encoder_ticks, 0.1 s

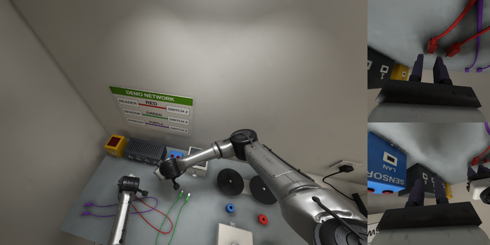R joints 55 34 -91 98 -151 60 -113, 526 -114 110, 48 13 -87, -25 97 0, 25. L joints 29 1 -39 64 -9 -71 62, 596 78 39, 47 20 -86, -38 93 0, 25. Torso joints 493. Base. Head -36 50. Camera 222 -46 838, 52 -38 -76, -59 -81 0
2674,2433,1009,3168,331,2726,757,25,2375,2055,1604,2779,1948,1238,2748,25,493,0,0,2048,1636,2612

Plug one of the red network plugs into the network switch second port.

2674,2433,1009,3168,331,2726,757,25,2388,2046,1607,2728,1946,1272,2753,25,493,0,0,2048,1636,2612
